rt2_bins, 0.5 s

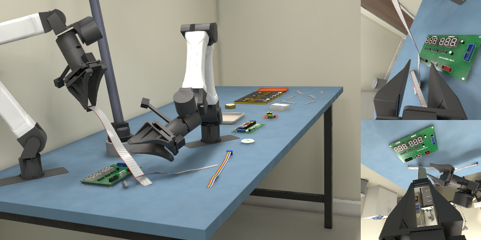R 142 -137 1000, 44 26 -86, -46 89 3, 29. L 235 -52 884, 6 -91 -41, -52 32 -79, 38. Camera 1485 -531 1225, -87 44 -20, 46 88 -6

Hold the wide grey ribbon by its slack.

0 128 128 128 128 128 128 191 129 108 120 128 126 127 136
